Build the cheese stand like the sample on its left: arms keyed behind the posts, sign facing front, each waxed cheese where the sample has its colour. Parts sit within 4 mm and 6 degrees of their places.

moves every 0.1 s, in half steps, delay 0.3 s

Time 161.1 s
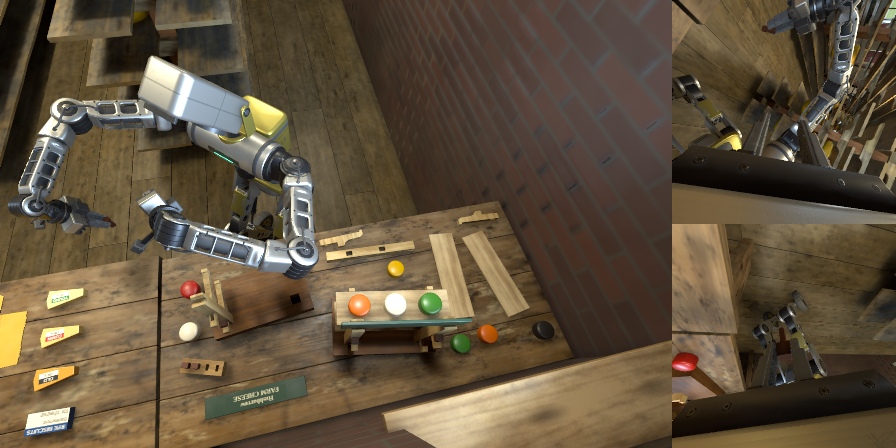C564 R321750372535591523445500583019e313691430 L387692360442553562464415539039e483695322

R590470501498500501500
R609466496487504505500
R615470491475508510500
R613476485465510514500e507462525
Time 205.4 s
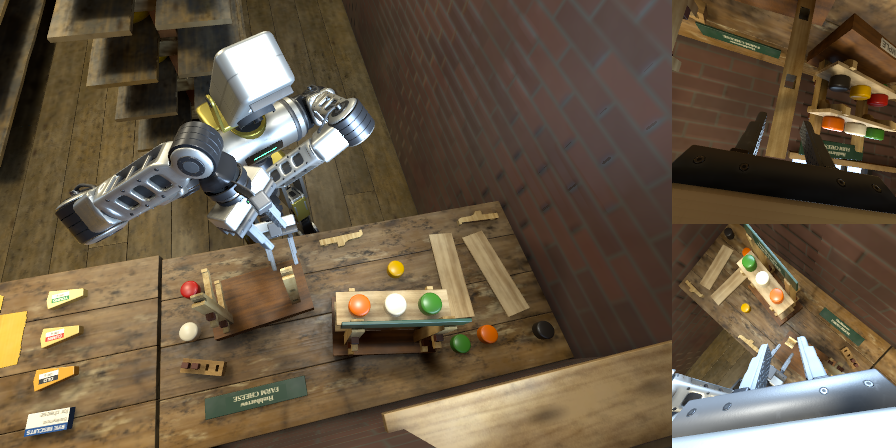C564 R477643314540590481457500410038e396635320 L474712322527548417595500531048e514642385

L512516516507504505500
L524540527513506513500
L536564536517506522500
L545578541522500538500
L549584546523492553500
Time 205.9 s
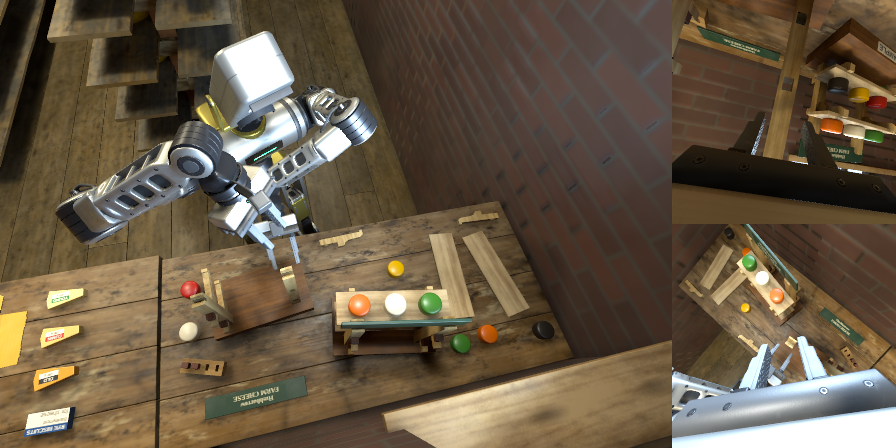C564 R477643314540590481457500409038e396635320 L475715324524551418596502529051e519644386

L551582549528484562500
L551578549532478564500
L551574549534472563500
L552570551537468560500
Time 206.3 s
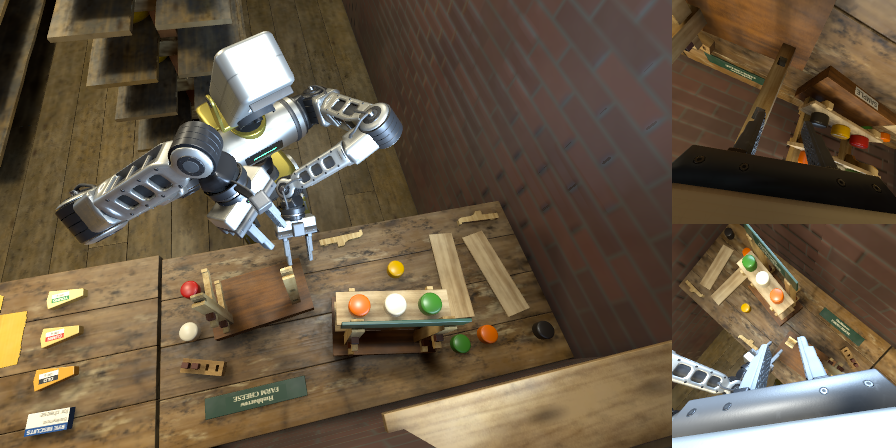C564 R477643314540590481457500410038e396635320 L485731333507569428591526534051e541656394

L553564552541464559500
L555560551544462557500e542530574
L558556554548460551500e537548573
L560554557551458546500e534562573
